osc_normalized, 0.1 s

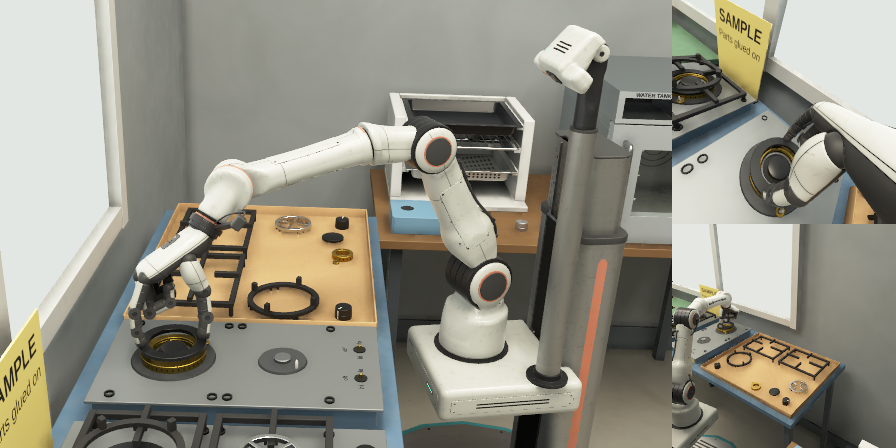R 733 241 906, -4 26 -97, 99 17 0, 63, tips 22 8 177, 21 122 178, 9 64 89, -14 61 79, -31 59 72. Base. Camera 693 1607 1676, -17 -91 -38, -98 17 3

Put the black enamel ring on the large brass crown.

[-0.001, 0.001, -0.014, 0.000, 0.000, 0.000, 0.29, 0.000, 0.000, 0.000, 0.000, 0.000, 0.000, 0.000, 0.000, 0.000, 0.000, 0.000, 0.000, 0.000, 0.000, 0.000, 0.000, 0.000, 0.000]
